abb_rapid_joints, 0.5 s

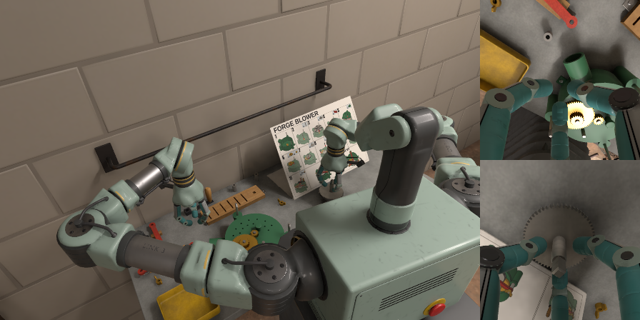R joints 82 42 -92 98 -128 100 93, 512 -227 66, 0 1 -100, -37 93 1, 32, tips 0 -24 147, 21 12 147, -20 12 147. L joints 101 61 -92 118 -121 115 7, 422 307 199, 1 0 -100, 98 -21 1, 19, tips 0 17 146, 15 -9 147, -15 -9 146. Torso joints 274. Base. Camera -255 320 876, 78 -20 -59, -32 -94 -10
T_ROB_R: MoveAbsJ [82.2,42.2,-91.8,97.5,-127.6,100.4,92.8], vmax, fine, tool0;
T_ROB_R: g_MoveTo 31.7;
T_ROB_R: Set_thumb [0.0,-24.2,146.9];
T_ROB_R: Set_index [20.6,11.9,146.7];
T_ROB_R: Set_middle [-20.4,11.6,146.5];
T_ROB_L: MoveAbsJ [100.7,61.2,-92.3,118.0,-120.7,114.6,6.8], vmax, fine, tool0;
T_ROB_L: g_MoveTo 19.0;
T_ROB_L: Set_thumb [0.0,17.5,146.3];
T_ROB_L: Set_index [15.3,-8.7,146.8];
T_ROB_L: Set_middle [-15.1,-8.7,146.4];
Set_torso [274.0];
Set_base [0.0,0.0,0.0];

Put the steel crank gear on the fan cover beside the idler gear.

T_ROB_R: MoveAbsJ [82.0,42.2,-91.8,97.6,-127.7,100.2,92.9], vmax, fine, tool0;
T_ROB_R: g_MoveTo 17.7;
T_ROB_R: Set_thumb [0.0,-17.1,146.9];
T_ROB_R: Set_index [15.0,8.6,146.8];
T_ROB_R: Set_middle [-15.9,9.3,146.6];
T_ROB_L: g_MoveTo 19.3;
T_ROB_L: Set_thumb [0.0,17.7,146.1];
T_ROB_L: Set_index [14.7,-8.5,146.0];
T_ROB_L: Set_middle [-15.0,-9.0,146.0];
